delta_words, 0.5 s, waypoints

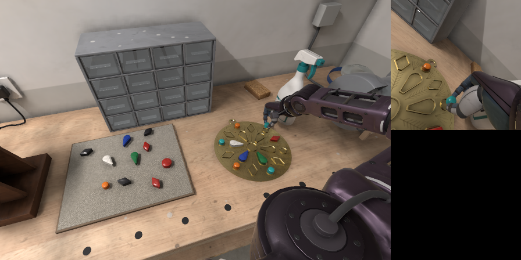R 259 485 499, 0 100 0, -22 0 97, 6, tips 13 26 104, 13 51 106, 6 38 52, -9 36 47, -18 35 43. Base. Head -43 46. Camera 1408, 0 72 69, 100 0 0

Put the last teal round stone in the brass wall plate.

R down 13 close 6t501515495i503485495m500500500r500499500l500500500 B500500500 E501500
